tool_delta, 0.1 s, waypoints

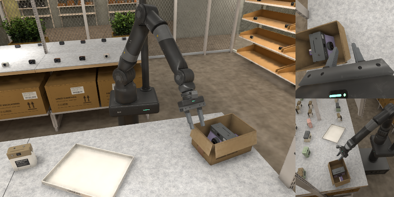R 202 571 765, 22 81 -54, -93 0 -38, 44. Camera 718, -1 49 87, 100 3 0

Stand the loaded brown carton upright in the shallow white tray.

R497489547
